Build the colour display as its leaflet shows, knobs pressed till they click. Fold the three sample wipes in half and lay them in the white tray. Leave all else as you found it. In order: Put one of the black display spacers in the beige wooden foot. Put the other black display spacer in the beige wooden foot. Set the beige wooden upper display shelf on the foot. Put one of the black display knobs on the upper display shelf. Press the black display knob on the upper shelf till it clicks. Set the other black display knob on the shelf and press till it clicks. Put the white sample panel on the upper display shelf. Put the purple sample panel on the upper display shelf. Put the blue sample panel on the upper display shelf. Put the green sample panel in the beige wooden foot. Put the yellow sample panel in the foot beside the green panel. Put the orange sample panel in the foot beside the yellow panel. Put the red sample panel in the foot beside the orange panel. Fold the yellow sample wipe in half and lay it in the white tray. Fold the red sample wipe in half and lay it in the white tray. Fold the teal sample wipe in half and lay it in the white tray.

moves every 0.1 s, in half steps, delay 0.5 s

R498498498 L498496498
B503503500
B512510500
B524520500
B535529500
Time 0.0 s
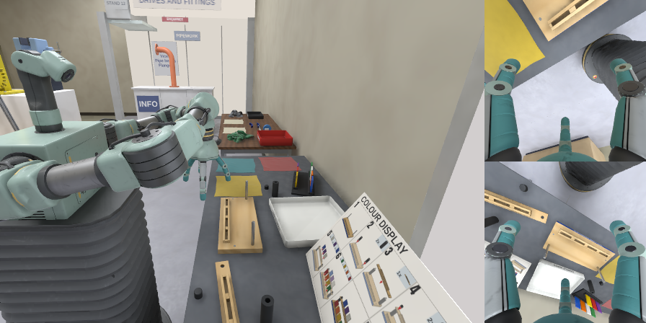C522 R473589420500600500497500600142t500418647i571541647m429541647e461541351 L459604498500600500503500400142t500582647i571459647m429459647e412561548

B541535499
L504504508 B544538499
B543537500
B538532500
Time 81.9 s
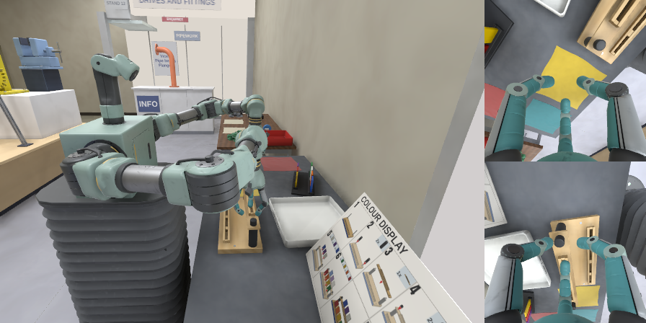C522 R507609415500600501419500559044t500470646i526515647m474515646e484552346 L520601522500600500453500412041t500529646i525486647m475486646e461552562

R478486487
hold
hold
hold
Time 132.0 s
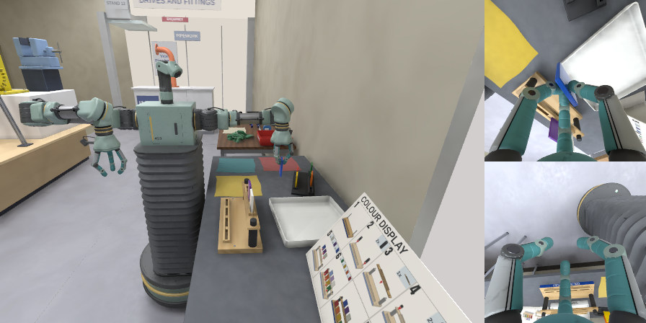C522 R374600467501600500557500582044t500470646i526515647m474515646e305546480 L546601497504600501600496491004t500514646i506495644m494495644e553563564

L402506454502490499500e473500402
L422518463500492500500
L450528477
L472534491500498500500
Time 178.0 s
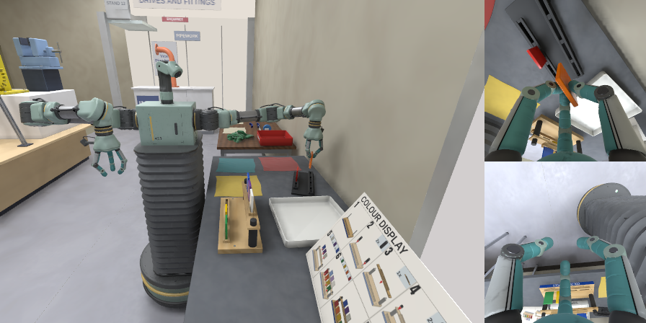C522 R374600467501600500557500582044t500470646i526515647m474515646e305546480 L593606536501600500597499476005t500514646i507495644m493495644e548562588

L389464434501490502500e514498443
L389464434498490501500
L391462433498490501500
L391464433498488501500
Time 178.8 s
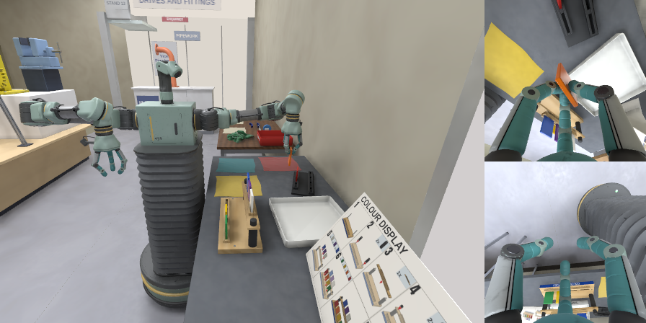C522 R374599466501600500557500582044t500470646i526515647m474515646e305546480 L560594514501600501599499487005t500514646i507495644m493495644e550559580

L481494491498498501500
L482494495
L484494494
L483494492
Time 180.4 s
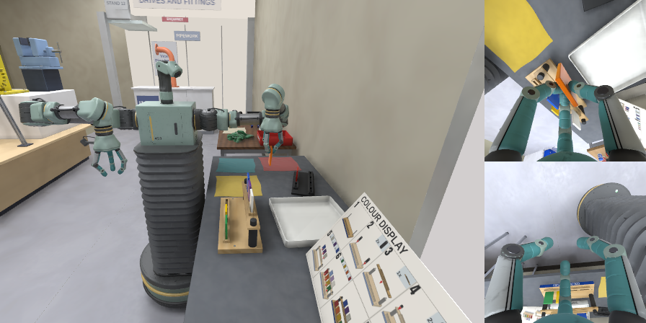C522 R374599467501600500557500582044t500470646i526515647m474515646e305546480 L535587498500600500600500495005t500514646i507495644m493495644e552563558

L385490431501494497500e474442398
L374486425500492496500
L375488427500492496500
L381494431500492496500
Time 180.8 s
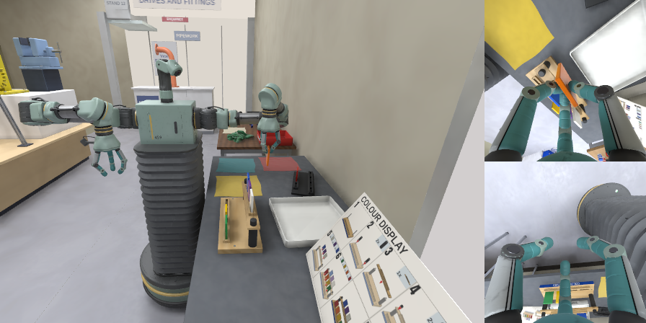C522 R374599467501600500557500582044t500470646i526515647m474515646e305545480 L531587496501600500600499496005t500514646i507495644m493495644e552561553

L386502433501492497500
L389510434501492497500
L400530440501492497500e442500397
L420562455
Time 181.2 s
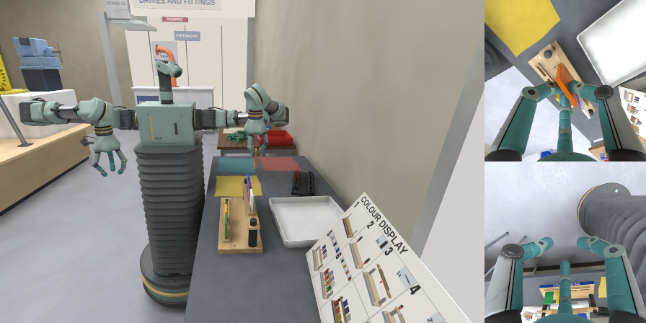C522 R374600466500600500557500582044t500470646i526515647m474515646e305546480 L515586485503600501600497498005t500514646i507495644m493495644e549555538

L447592469
L472614486
L487622495498500501500
L496628502
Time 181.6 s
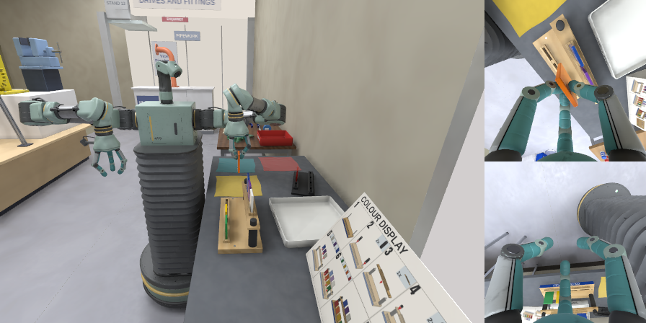C522 R374600466501600500557500582044t500470646i526515647m474515646e305545480 L497586474505600502600495503005t500514646i507495644m493495644e541551519

L499624503
L500612504
L499594503
L499572503
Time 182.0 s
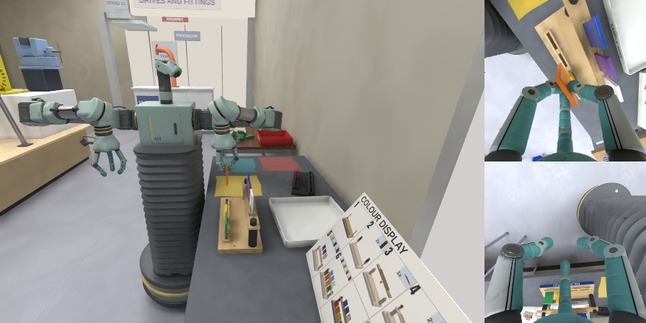C522 R374600466501600500557500582044t500470646i526515647m474515646e305545480 L487599467506600503600493505005t500514646i507495644m493495644e536557509

L499550503
L499528503
hold
hold
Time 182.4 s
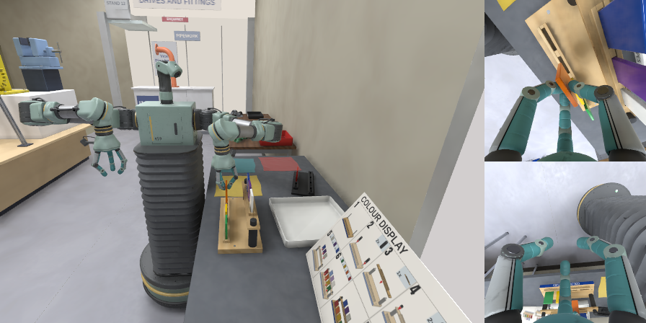C522 R374599467501600500557500582044t500470646i526515647m474515646e305545480 L486621467506600502600494505005t500514646i507495644m493495644e537571510

hold
hold
hold
L499498503
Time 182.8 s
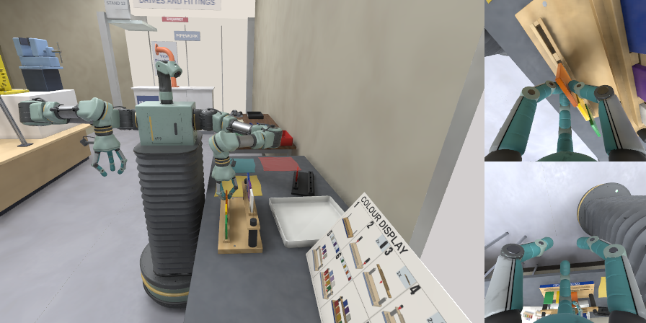C522 R374600466501600500557500582044t500470646i526515647m474515646e305546480 L486629467506600502600494505005t500514646i507495644m493495644e537575511

L497502503503500501500
L497504503
L497508503503502501500
L499508503
L499510503
L499510503
L499510503
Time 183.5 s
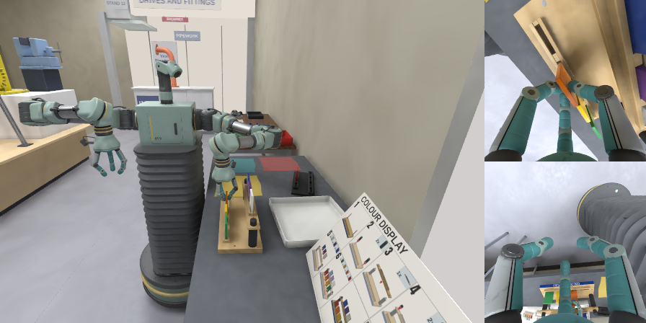C522 R374600467501600500557500582044t500470646i526515647m474515646e305546480 L486630467506600502600494505005t500514646i507495644m493495644e537575511

L499510503
L498510501
L498508501
L498506501
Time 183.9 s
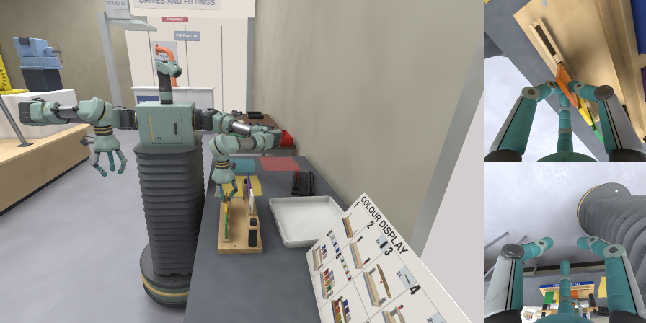C522 R374600466501600500557500582044t500470646i526515647m474515646e305546480 L486632468505600503600494504005t500514646i507495644m493495644e537576511

L499504503
L499502503
hold
hold
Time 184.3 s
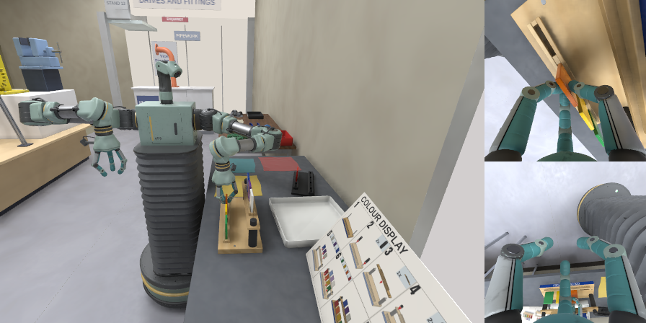C522 R374600467501600500557500582044t500470646i526515647m474515646e305546480 L486634468505600504600494504005t500514646i507495644m493495644e537577511

Lt500491496i499504499m501505499
Lt500499500i500501500m500501500
Lt500501500i501499500m499499500
Lt500503500i503499500m497499500
Lt500503499i504498500m496499500
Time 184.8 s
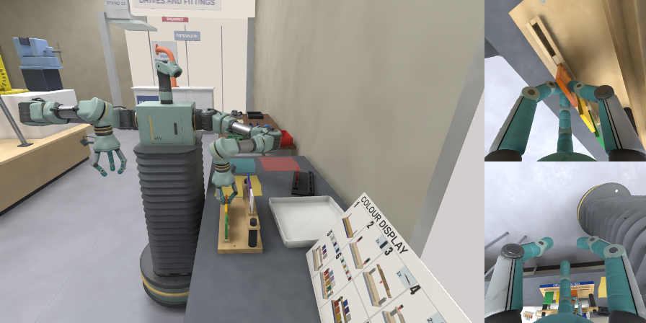C522 R374600467501600500557500582044t500470646i526515647m474515646e305546480 L486635467505600503600494504005t500514646i507495644m493495645e537578511

Lt500507500i508496501m491496501
Li509496502m491496502
Lm493496501
Lt500501500i505498501m496498501
hold
Lm498499501
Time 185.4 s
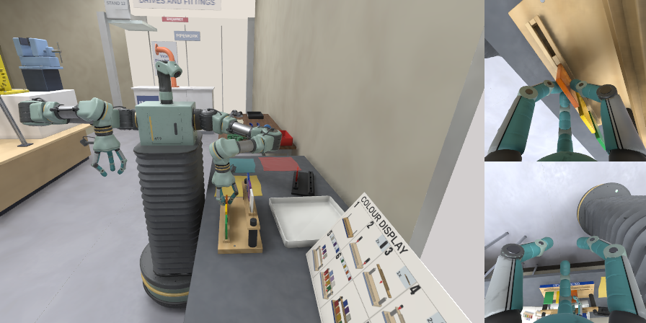C522 R374600466501600500557500582044t500470646i526515647m474515646e305546480 L486635467505600504600494504012t500518646i510493644m490494645e537578511

hold
hold
L498476501t500501500i502499501m498499500
L498452501t500502500
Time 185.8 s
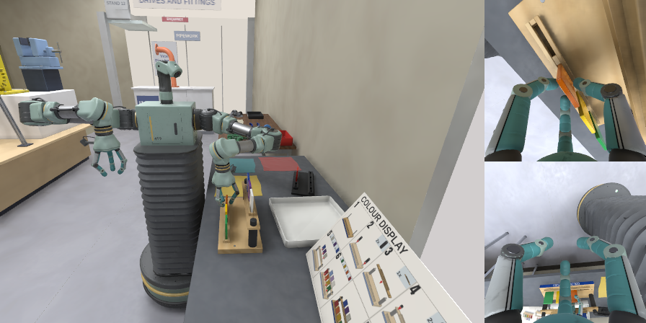C522 R374600467501600500557500582044t500470646i526515647m474515646e305546480 L486635468505600503600494504028t500523647i518489646m482489646e537578511

L498416501i502499500
L498390501
L498372501
L499364503
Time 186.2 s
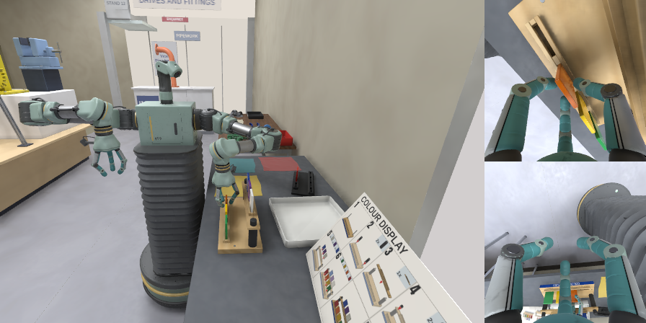C522 R374600466501600500557500582044t500470646i526515647m474515646e305546480 L486635468505600504600494504029t500523647i519489646m480489647e537578511

L504362509
L515370518
L541402538500502500500
L567440562499506503500
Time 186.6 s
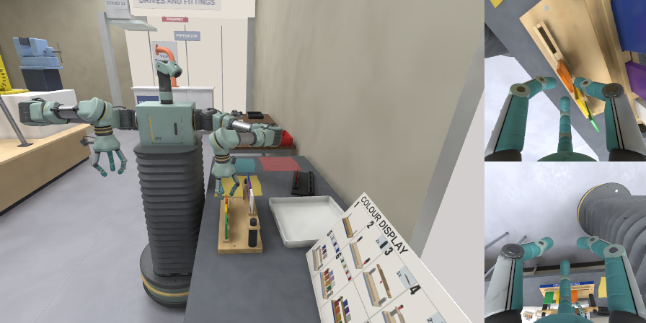C522 R374600466501600500557500582044t500470646i526515647m474515646e305546480 L486623467505600503600494504033t500525647i521488646m479488647e537573510

L591472580499508503500
L599488589499510503500
L603494592499510503500
L603496592499510503500
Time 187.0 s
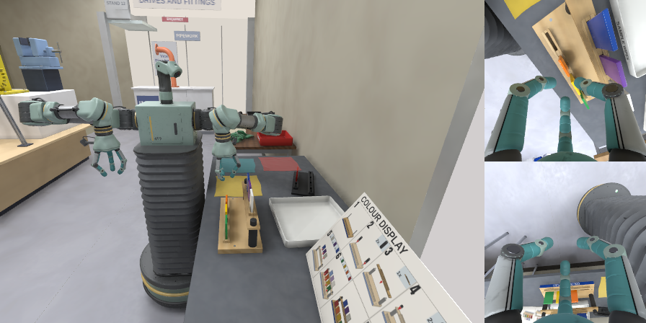C522 R374600466501600500557500582044t500470646i526515647m474515646e305546480 L488602468505600503600494504033t500525647i522488646m479488647e537561510

L602498590499508503500
L602498590499508503500
L600500591499508503500
L601502593499508503500
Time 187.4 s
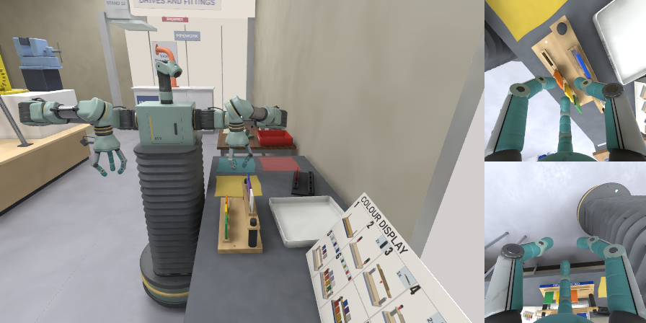C522 R374599467501600500557500582044t500470646i526515647m474515646e305546480 L504597482504600502600496499033t500525647i522488646m479488647e547558530

L601506593499508503500
L599510593499510503500
Re504500498 L598516592499510503500e487514622
Re502500499 L597520592500510500500e480496621
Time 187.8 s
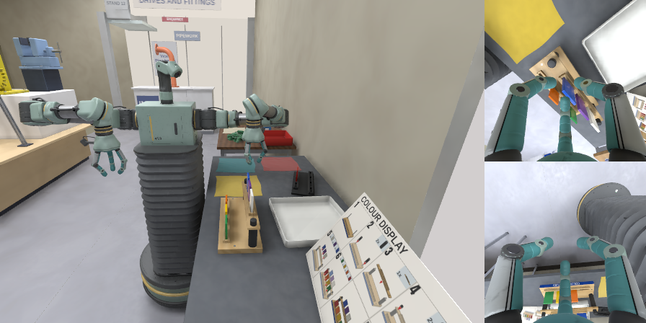C522 R374599467501600500557500582044t500470646i526515647m474515646e305546480 L518597494502600501600498495034t500525647i522488646m479488647e551560547

L597524592499510498500
L595526593501510497500
L595528593501510497500
L593532594501510497500
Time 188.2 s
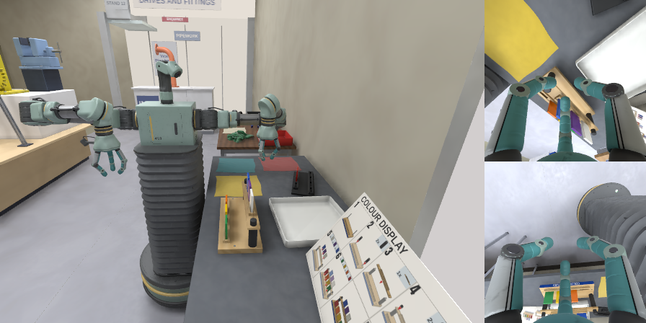C522 R374599467501600500557500582044t500470646i526515647m474515646e305546480 L534598508500600500600500490034t500525647i522488646m479488647e552566568

L595532593499508498500
L593534594500508500500e471502566
L593532594500508500500e474502554
L593536594499510498500e478504543
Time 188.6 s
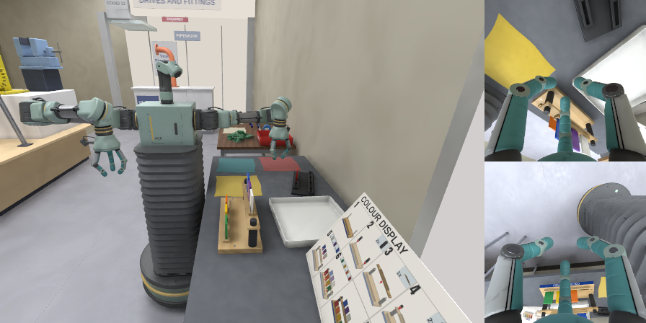C522 R374599467501600500557500582044t500470646i526515647m474515646e305546480 L550603523500600500599500485034t500525647i522488646m479488647e549566588

L591542590499510498500e483508534
L584552585501510497500
L562566564
L539574542
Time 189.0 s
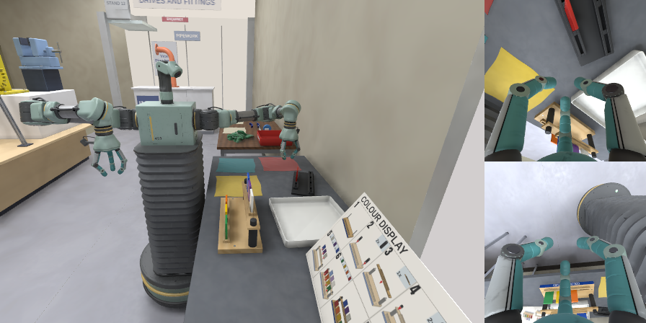C522 R374599467501600500557500582044t500470646i526515647m474515646e305546480 L567609539499600500598501480034t500525647i522488646m479488647e542565603

L518570520
L507558510
L500536504
hold
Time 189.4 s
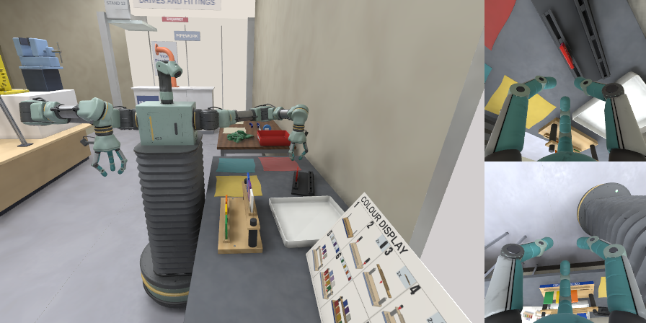C522 R374600467501600500557500582044t500470646i526515647m474515646e305546480 L580616551500600500597501475034t500525647i522488646m479488647e540566608

hold
hold
hold
L498502501498500501500
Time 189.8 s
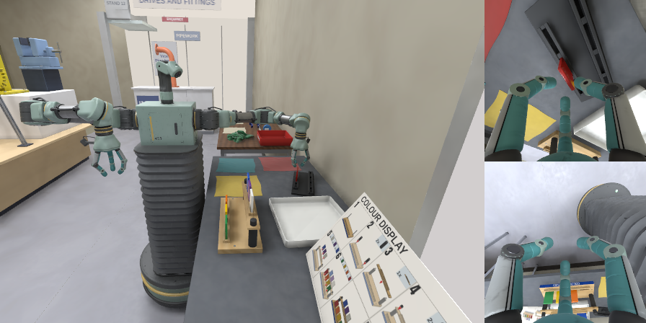C522 R374600466501600500557500582044t500470646i526515647m474515646e305546480 L584628555500600501597500474034t500525647i522488646m479488647e539571609

L500510500
L500520500
L500526500e500526496
L498530501e500526496
L498532501
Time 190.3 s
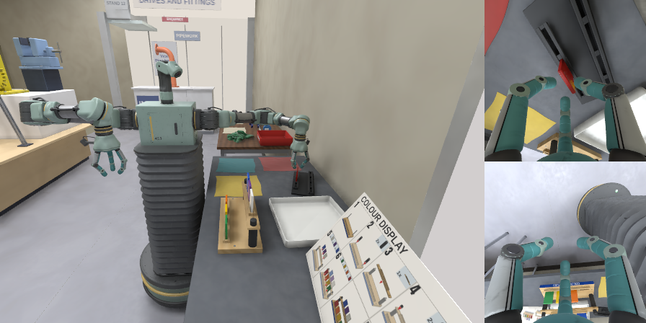C522 R374599467501600500557500582044t500470646i526515647m474515646e305546480 L583628555500600501597500474034t500525647i522488646m479488647e539571609

L496526502
L498518501
L498508501
hold
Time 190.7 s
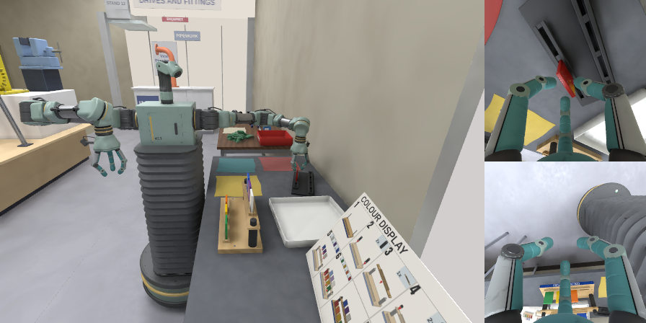C522 R374599467501600500557500582044t500470646i526515647m474515646e305546480 L584632554500600500597500474034t500525647i522488646m479488647e539573609

hold
hold
Lt500495500i497502500m504502500
Lt500488500i490506500m511506500
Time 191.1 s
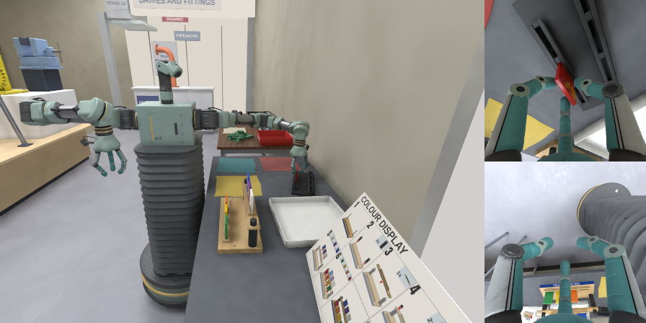C522 R374599467501600500557500582044t500470646i526515647m474515646e305546480 L584636554500600500597500474034t500525647i522488646m479488647e539576609

Lt500488500i490506500m511506500
Lt500494500i491505500m505503500
Lt500498500m504503500
Lt500496498i497502498m505504497
L497498503t500491496i493505495m510507494
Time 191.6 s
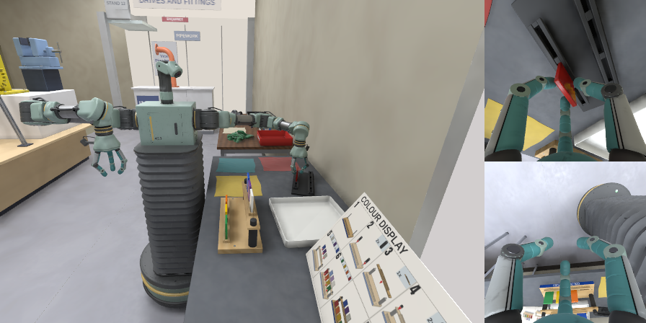C522 R374600467501600500557500582044t500470646i526515647m474515646e305546480 L584637554500600500597500474025t500520647i519490647m482490647e539576609

Lt500486493i488508492m514509491
Lm512509492
Lt500486493i491508494
Li493509494m508510494
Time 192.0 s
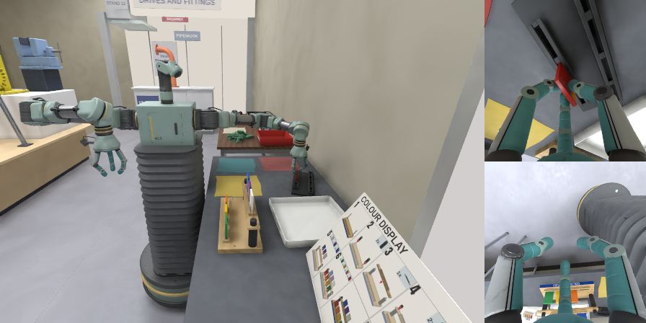C522 R374600467501600500557500582044t500470646i526515647m474515646e305546480 L584637554500600500597500474012t500515647i511493647m488493648e539576609

Lt500487493
hold
Li494510494m507511494
hold
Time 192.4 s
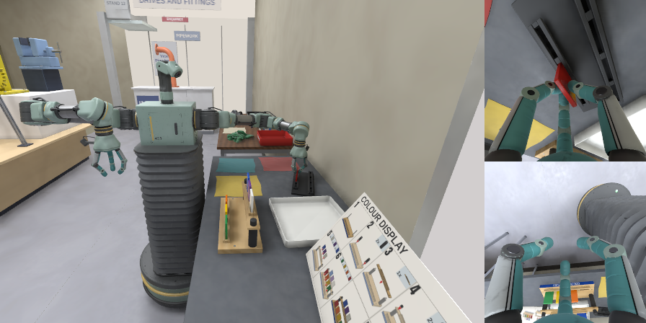C522 R374600467501600500557500582044t500470646i526515647m474515646e305546480 L584637554500600500597500474005t500513647i507494645m494494645e538577609

hold
hold
Lt500486493i495510495m506511495
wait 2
L498490501
L498482501
L498470501i496510496m504511495
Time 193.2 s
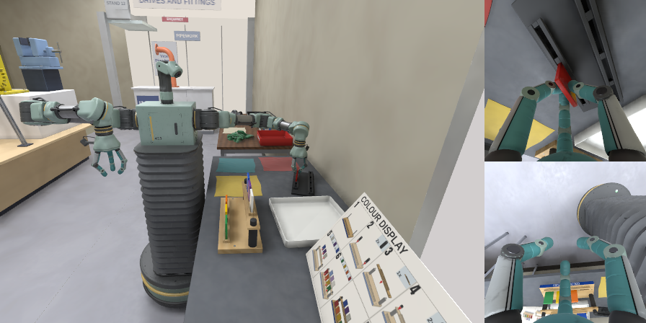C522 R374600467501600500557500582044t500470646i526515647m474515646e305546480 L584637554500600500597500474005t500513647i508495644m494495645e538577609

L498458501
L499430503
L499404503e503454501
L496382500t500485492i497510496m503511495e505446498
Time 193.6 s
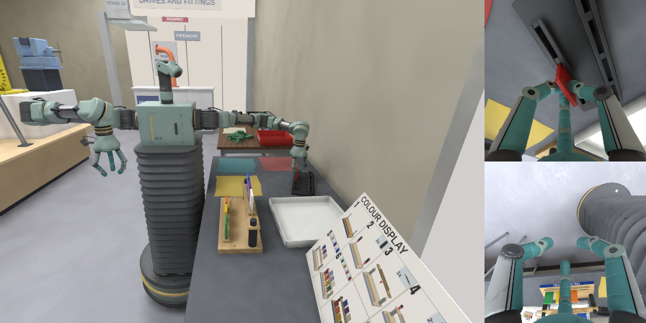C522 R374599467501600500557500582044t500470646i526515647m474515646e305546480 L584636554500600500597500474005t500513647i508495645m494495645e539576609

L489376496
L470384483500498500500
L446402467500494500500
L423426451500492500500
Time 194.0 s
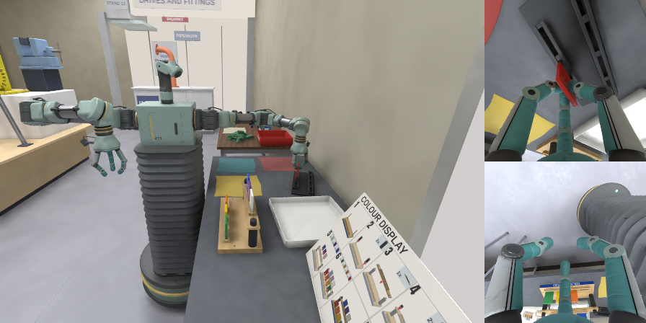C522 R374600467501600500557500582044t500470646i526515647m474515646e305546480 L584627554500600500597500474005t500514647i508495645m494495645e539571609

L407448441500488500500
L400462433500488500500e515508476
L396470431500488500500
L394472431498488501500
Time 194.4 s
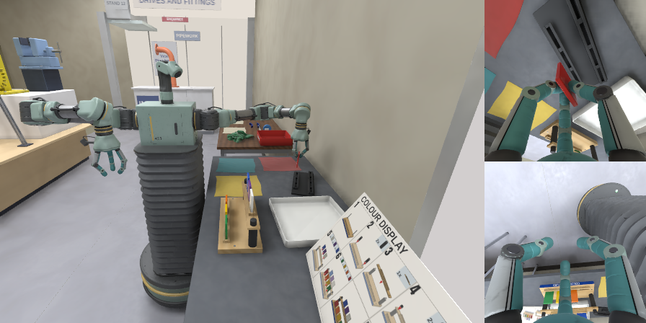C522 R374599467501600500557500582044t500470646i526515647m474515646e305546480 L582611553500600500597500475005t500514647i508495645m493495645e539564609

L394472431500488500500t500484491m503511496
L393472434499486503500
L393472432501486502500
L394474431499486503500
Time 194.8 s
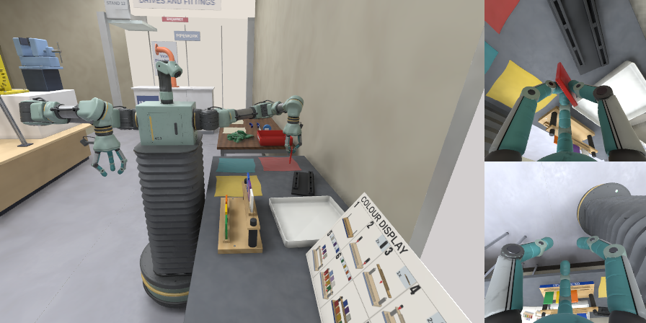C522 R374599467501600500557500582044t500470646i526515647m474515646e305546480 L568603543500600500598500480005t500514647i508495645m493495645e540561607

L394476431500488500500
L394480431500490500500
L393482432500490500500
L392486430499492498500
